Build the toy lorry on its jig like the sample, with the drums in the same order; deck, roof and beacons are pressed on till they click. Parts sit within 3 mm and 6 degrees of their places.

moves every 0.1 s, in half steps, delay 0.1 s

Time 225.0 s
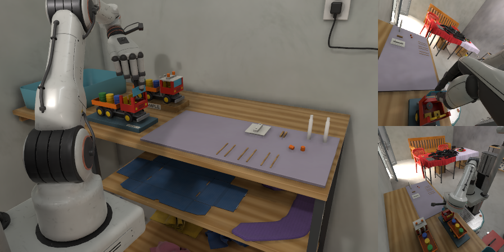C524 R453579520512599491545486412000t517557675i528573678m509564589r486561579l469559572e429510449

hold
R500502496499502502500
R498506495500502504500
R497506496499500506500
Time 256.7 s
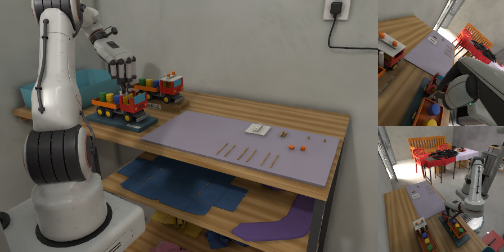C524 R438585532505600497582494443000t522553676i523578678m509564589r486561579l469560572e422509447

R500502496
hold
R501498498
R501498498
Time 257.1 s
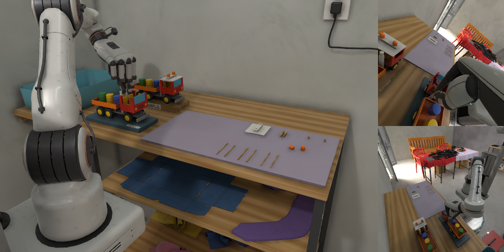C524 R438585532505600497582494443000t522553676i523578678m509564589r486561579l469560572e422509447

hold
hold
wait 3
R499492497
R499488497
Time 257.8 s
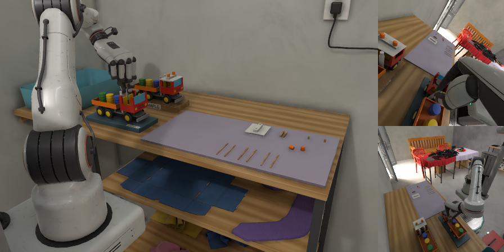C524 R438585532505600497582494443000t522553676i523578678m509564589r486561579l469560572e422509447

R501484498
R502484496
R503486490
R505490487
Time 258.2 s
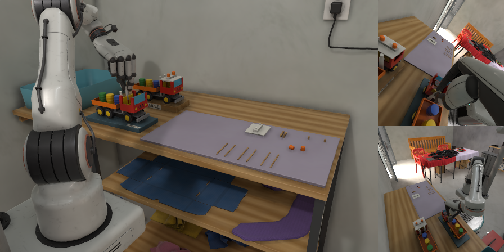C524 R438582532504600497582495443000t522553676i523578678m509564589r486561579l469560572e422509447

hold
hold
hold
hold
hold
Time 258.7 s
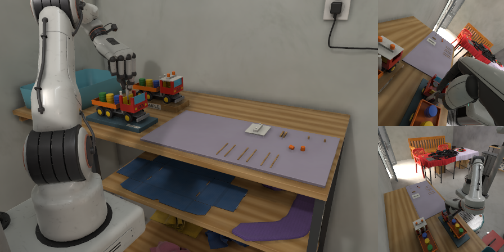C524 R439581530505600497582494443000t522553676i523578678m509564589r486561579l469560572e422508445

R498500499
R497502501
R497504501
R501506498
R501508498
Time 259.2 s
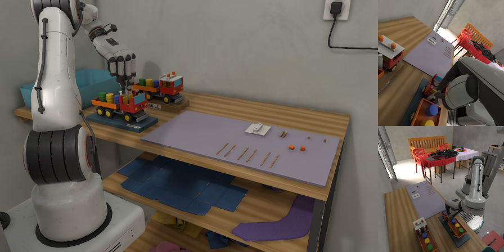C524 R438582531505600497582494443000t522553676i523578678m509564589r486561579l469560572e422508446

R499498497
R499496497
hold
hold
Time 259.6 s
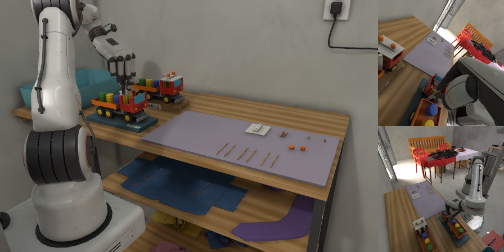C524 R438582531505600497582494443000t522553676i523578678m509564589r486561579l469560572e422508446

hold
hold
R502500496
hold
R502500496
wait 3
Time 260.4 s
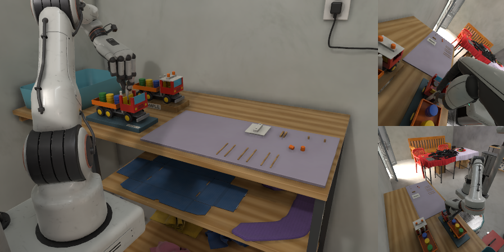C524 R439582531505600497582495443000t522553676i523578678m509564589r486561579l469560572e422508446

R502502496
R504504497
R502506496
R501510498
R501498498
